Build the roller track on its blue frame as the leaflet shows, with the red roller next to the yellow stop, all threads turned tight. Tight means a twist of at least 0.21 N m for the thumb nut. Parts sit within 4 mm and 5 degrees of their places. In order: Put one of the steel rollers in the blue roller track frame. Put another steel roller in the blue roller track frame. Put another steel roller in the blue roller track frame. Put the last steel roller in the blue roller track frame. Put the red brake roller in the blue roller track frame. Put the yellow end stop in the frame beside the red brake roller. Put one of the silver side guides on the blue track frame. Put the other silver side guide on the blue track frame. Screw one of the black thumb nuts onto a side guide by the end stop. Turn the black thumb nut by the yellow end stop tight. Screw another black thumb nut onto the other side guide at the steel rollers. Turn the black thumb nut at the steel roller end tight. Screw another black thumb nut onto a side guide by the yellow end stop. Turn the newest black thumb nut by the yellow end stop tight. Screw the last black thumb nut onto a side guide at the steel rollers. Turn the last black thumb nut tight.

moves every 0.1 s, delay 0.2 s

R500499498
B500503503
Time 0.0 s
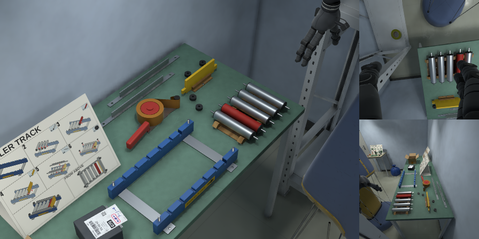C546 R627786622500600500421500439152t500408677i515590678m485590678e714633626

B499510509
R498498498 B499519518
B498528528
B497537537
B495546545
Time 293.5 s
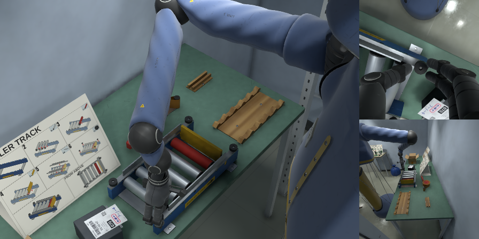C546 R484838480499600500473500404028t500474676i515525678m485525678e497711578

R499498499500452500500
R500499499500452500500
R501499499500452500500e498491498
R500499498500451500500
R499498497501450500500
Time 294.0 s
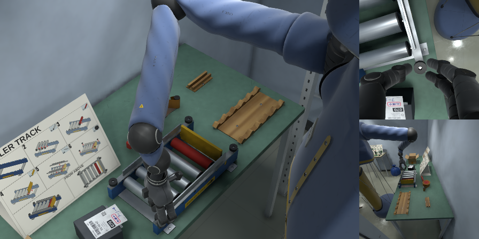C546 R484838480499600500558501418028t500474676i515525678m485525678e495706576

R500499497501451499500e495490496
R501499498500450499500
R501499498500450500500e497488497
R502499498500450500500
R501499498500450500500
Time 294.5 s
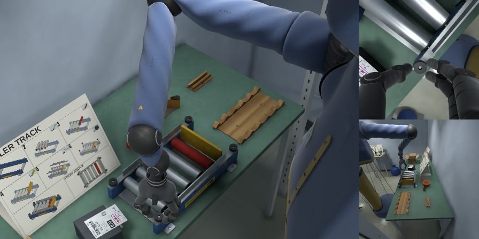C546 R483838479500600500600500496028t500474676i515525678m485525678e492700573

R501500499501450499500e495489495
R502501499501450499500
R502500498500450500500
R502500498500449500500
R501500499500458500500t500505500i500494500m500495500
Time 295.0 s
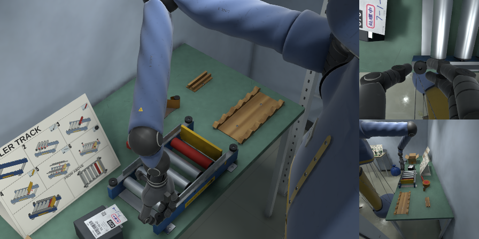C546 R484839479500600501563499577028t500474676i515525678m485525678e489694569

R501501500500476500500m500497501
R501500500500491500500i500494500m500502501e503504507
Rt500501500i500499500m500499500
Rt500505498i500496498m500495498
R501499499500500500500t500510496i500492497m500491497
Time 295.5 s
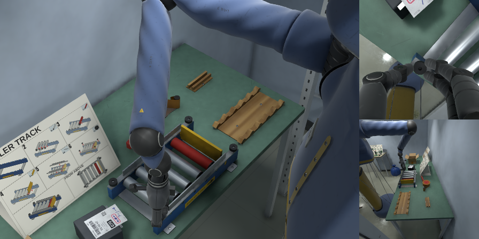C546 R484839479499600501509499600021t500477677i515521679m485521678e488692568

Rt500509497i500493498m500493498
Rt500510497i500493498
R501499499500509500500m500494498
R500499499500529500500
R500499499500544500500i500492497
R500500499500550501500t500511496i500491497m500493498e506513508
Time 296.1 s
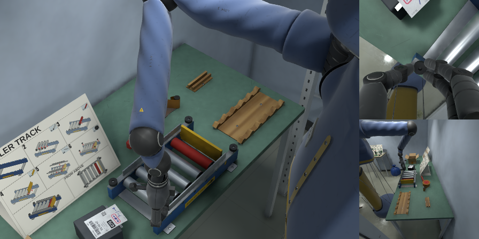C546 R484839479499600500519500598019t500478676i515520678m485519678e489693568

R500500500500551501500t500513495i500490496m500491497
R500499500500551501500i500490496
R500499500500551501500e507512509
R501499500500551501500
R501499500500551501500e507511509
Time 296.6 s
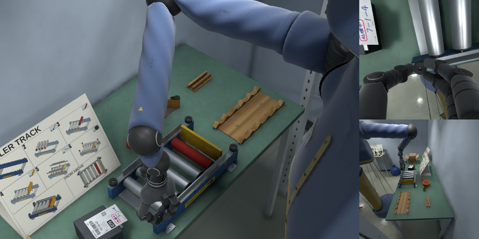C546 R484839479500600500589500545018t500478676i515519678m485519678e492700572

R501499500500551501500
R501499500500551500500e507511508
R501499501500550500500
R502499500500549501500e506509506
R502499500500548501500
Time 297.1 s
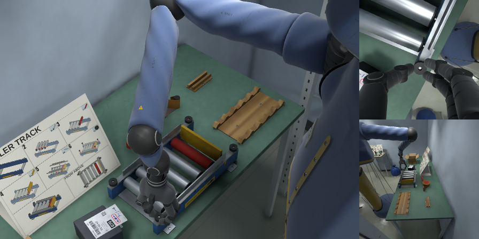C546 R483839480500600500589500454018t500479676i515519678m485519678e494706575

R502499500500548500500
R502499500500548500500e506510505
R503499500500548500500
R503499499500548500500
R503499499500548500500e505508504
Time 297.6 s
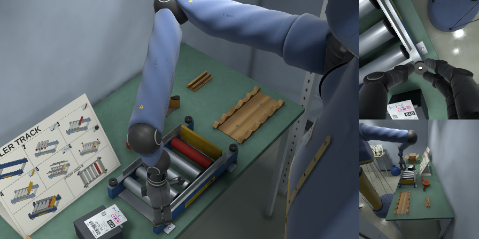C546 R484839480499600500520500402018t500479676i515520678m485519678e497711578

R503499499500548501500
R503499498500548501500
R503499498500548500500e504508502
R502499498500548500500
R502499497500548500500
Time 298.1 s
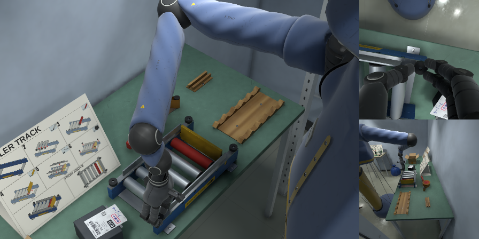C546 R484839480499600500436499423018t500479676i515520678m485519678e500716579

R502499497500548500500
R502499498500537500500t500506498i500495499m500496499e502503501
R502499498500520500500t500499500i500501500m500501500e498493500
Rt500498500i500501500m500502500
R501498498500501500500t500497500i500502500m500502500
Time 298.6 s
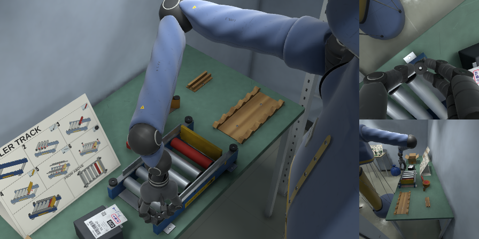C546 R485839480500600500401500489019t500479676i515521678m485520678e501720579

Rt500497500i500503500m500502500
R501499499
Rm500501500
R500499499500488500500
R500498499500468500500e499491501
R500497500500455500500
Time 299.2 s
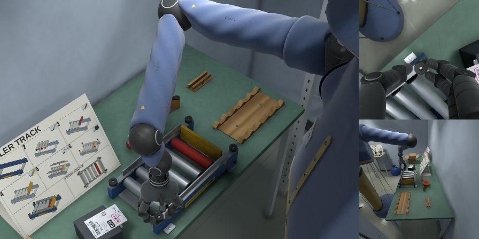C546 R485839480500600500400500490026t500475676i515524678m485523678e500718579

R500497500501451500500m500501500
R500497500501451500500t500499500e498491500
R500498499500451500500
R500499499500451499500m500501500e498490500
R499500499501451499500
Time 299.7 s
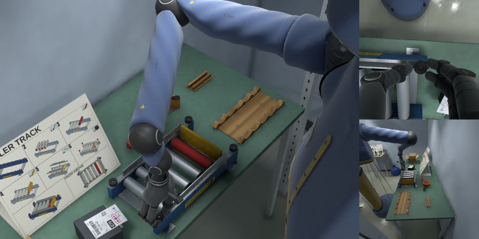C546 R485838480499600501440500420027t500474676i515524678m485524678e498713578

R499500499501451500500
R500501499500451499500e498492499
R500501499500451499500
R500500499500451500500
R500500498500452500500e497491497
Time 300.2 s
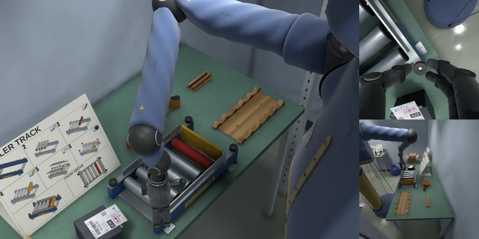C546 R484839480500600500527501404028t500474676i515524678m485525678e496709576

R500500498500451500500
R500500498501453500500
R501500498501469500500e497494497
R501499498500488500500
hold
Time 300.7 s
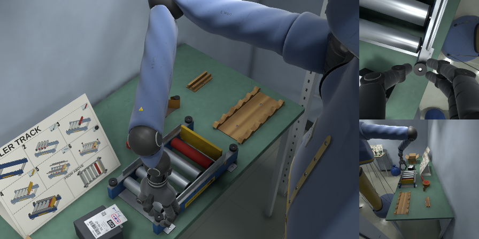C546 R484840480499600501591501458028t500474676i515524678m485525678e493704574

R501499500
Rt500503500i500497500m500496500
Rt500504500i500495500m500495500
Rt500504500i500495500m500495500
Rt500504500i500495500m500498500
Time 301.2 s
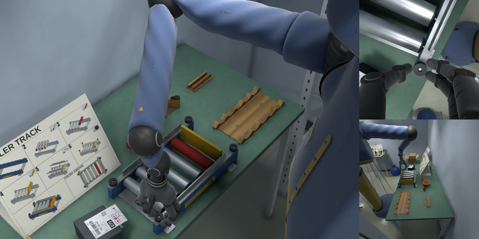C546 R484840480499600500592501462025t500475676i515523678m485523678e493703574

Rt500501500i500499500
Rt500509496i500493497m500491497
Rt500520492i500485494m500483494
Rt500528486i500478490m500477490
Rt500527487i500479491m500478491
Ri500479491m500478491
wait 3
R501498499500519500500
R502498500500538500500
R502498500500546501500e506509507
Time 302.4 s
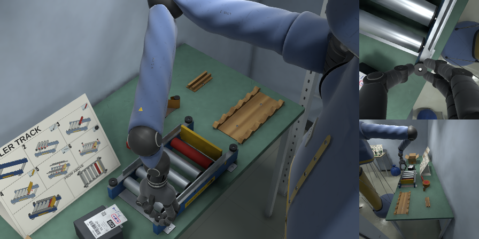C546 R483840480499600500592501462017t500479676i515519677m485519678e493703574

R502498500500546501500
R502498499500543500500
R502498499500538500500e505508504
R502498499500532500500
R501498499500525501500
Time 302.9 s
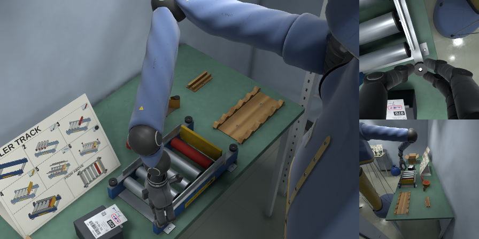C546 R484840480499600500541500409017t500479676i515518677m485519678e496708576

R500498499501515501500i500483493m500477491
R499498499501506500500
Rm500475490
hold
R499498499500503500500
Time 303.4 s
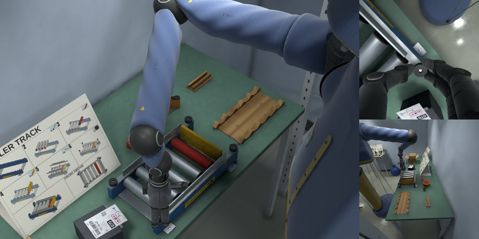C546 R485840480499600501505501400016t500480675i515515677m485521678e497711577

R499498499500514500500
R499498499500525501500e503502503
R499498499500520501500
hold
hold
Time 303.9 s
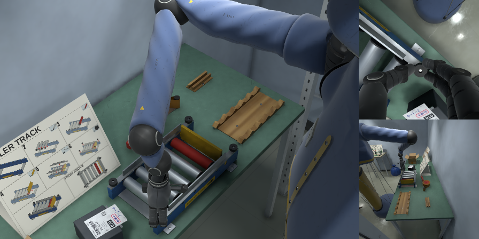C546 R485840480500600500486500401016t500480675i515515677m485521678e497711577

R499498499501515500500
R499498499501527500500
R499498499500521500500
Ri500487494m500472488
hold
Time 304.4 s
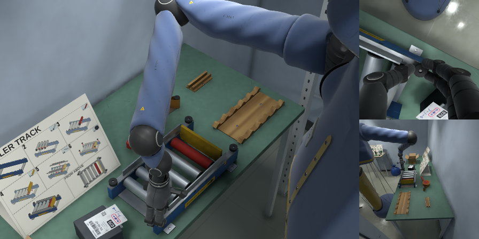C546 R485840480500600500463500407015t500480675i515514676m485522678e498713578

Ri500489495
R497498501501501501500t500519492i500492497m500478492
Rt500507498i500497499m500492498
Rt500499500i500501500m500501500
Rt500498500i500502500m500502500
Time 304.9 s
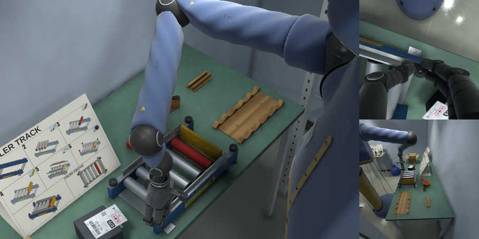C546 R486840480499600500456500410015t500480675i515513676m485523679e498714578

Rt500497500i500503500m500502500
Rt500496500i500504500m500503500
Rt500492500i500512500m500503499
Rt500490501i500515501m500502499
Rt500489502i500514501m500500499
Rt500492502i500506501m500499500
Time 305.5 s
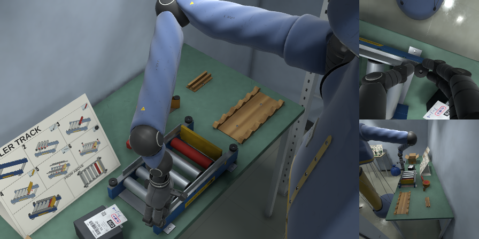C546 R485840480499600501456500410023t500477675i515518677m485528679e498714578

R501499498500500500500i500500501
Ri500497500m500499500
Ri500497500
Rt500495502
hold
